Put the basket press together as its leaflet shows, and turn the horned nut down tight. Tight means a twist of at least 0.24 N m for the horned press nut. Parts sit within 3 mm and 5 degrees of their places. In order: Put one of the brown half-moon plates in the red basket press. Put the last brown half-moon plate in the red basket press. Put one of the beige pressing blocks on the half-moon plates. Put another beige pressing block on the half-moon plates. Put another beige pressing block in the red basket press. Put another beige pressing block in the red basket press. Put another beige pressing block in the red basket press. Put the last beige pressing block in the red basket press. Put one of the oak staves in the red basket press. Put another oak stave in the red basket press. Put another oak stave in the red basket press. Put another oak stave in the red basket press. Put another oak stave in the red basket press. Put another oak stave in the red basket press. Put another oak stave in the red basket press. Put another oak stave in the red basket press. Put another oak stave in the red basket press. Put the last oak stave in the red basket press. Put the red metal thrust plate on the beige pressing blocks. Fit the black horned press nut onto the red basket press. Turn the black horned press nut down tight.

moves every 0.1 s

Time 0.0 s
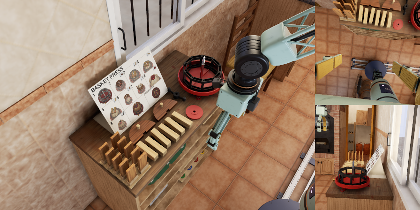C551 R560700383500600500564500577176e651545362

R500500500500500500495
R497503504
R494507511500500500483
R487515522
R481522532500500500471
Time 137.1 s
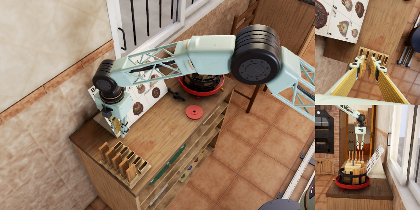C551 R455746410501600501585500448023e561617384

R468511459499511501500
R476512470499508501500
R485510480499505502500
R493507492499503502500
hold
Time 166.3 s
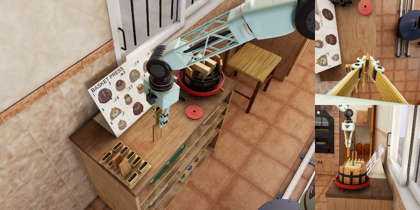C551 R503736419499600499563500422011e593581388

R534495545501506499500
R534496545501506499500
R534495545501506498500
R534495545501506498500
R534496545501507499500
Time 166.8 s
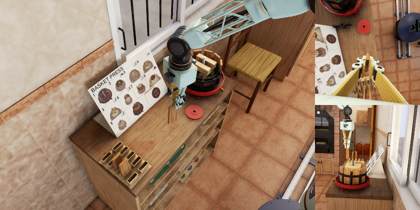C551 R521733443499600499554500416011e604576400

R534496545501507499500
R534495545501506499500
R534495545501506499500
R534496545501506499500
R534496545501507499500
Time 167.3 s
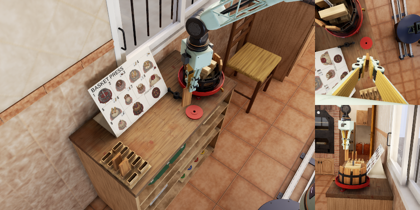C551 R539731467499600499544500410011e615574412

R533496545501507499500
R534495545501506499500
R534496545501506499500
R534497545501506499500
R534498545501507499500
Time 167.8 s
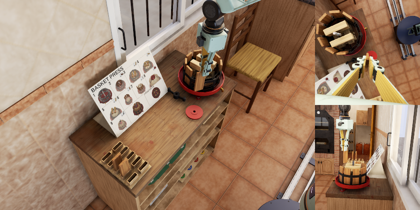C551 R557729490499600499533499406011e625574424

R533499545502507499500
R531501542502506499500
R524505531501504499500
R515507520501503499500
R506505509
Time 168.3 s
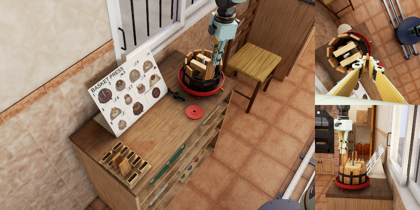C551 R571730508499600498524499403011e632577434

R501502502502500499500
hold
hold
R499503500
R499507500
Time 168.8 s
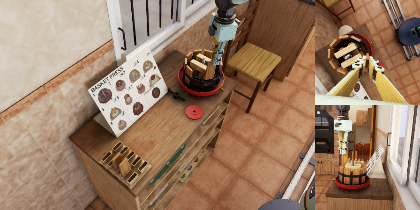C551 R572731509500600500524500403011e631577434

R499513500
R500519500
R500529500
R500537500
R500535500
